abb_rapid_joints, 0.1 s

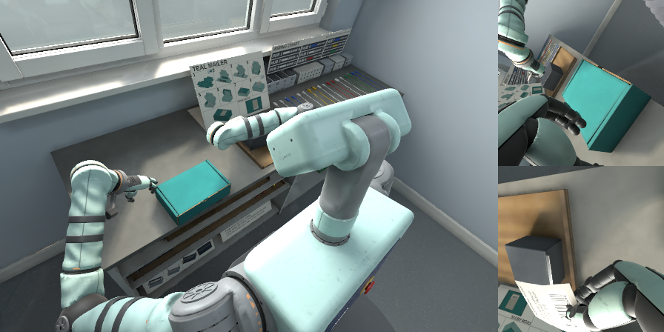R joints 88 43 -81 93 86 -131 -14, 609 -225 896, 65 -76 -3, -2 2 -100, 0, tips 13 36 104, 19 44 105, 4 44 105. L joints 45 43 -12 102 112 -107 -19, 524 191 870, 21 0 -98, -1 100 -1, 49, tips 12 -8 105, 17 -70 105, 4 -70 106. Torso joints 179. Base. Camera 44 280 1537, 44 -50 -75, -63 -76 14
T_ROB_R: MoveAbsJ [87.7,42.6,-81.1,92.9,86.4,-130.7,-14.1], vmax, fine, tool0;
T_ROB_R: g_MoveTo 0.0;
T_ROB_R: Set_thumb [13.2,36.2,104.1];
T_ROB_R: Set_index [18.8,43.8,104.9];
T_ROB_R: Set_middle [4.2,44.1,104.8];
T_ROB_L: MoveAbsJ [45.0,43.3,-11.9,102.5,112.4,-107.0,-19.4], vmax, fine, tool0;
T_ROB_L: g_MoveTo 49.3;
T_ROB_L: Set_thumb [12.4,-8.3,104.6];
T_ROB_L: Set_index [17.4,-70.1,105.2];
T_ROB_L: Set_middle [3.9,-70.3,105.5];
Set_torso [179.0];
Set_base [0.0,0.0,0.0];

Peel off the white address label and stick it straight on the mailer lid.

T_ROB_R: MoveAbsJ [86.3,45.3,-80.9,105.8,81.4,-127.6,-18.9], vmax, fine, tool0;
T_ROB_R: Set_thumb [14.9,54.9,95.5];
T_ROB_R: Set_index [17.0,33.9,100.6];
T_ROB_R: Set_middle [4.3,37.7,102.0];
T_ROB_L: MoveAbsJ [45.0,43.2,-11.9,102.4,112.3,-107.0,-19.4], vmax, fine, tool0;
T_ROB_L: g_MoveTo 49.4;
T_ROB_L: Set_thumb [12.3,-8.4,104.7];
T_ROB_L: Set_index [17.4,-70.3,105.2];
T_ROB_L: Set_middle [3.7,-69.9,105.3];
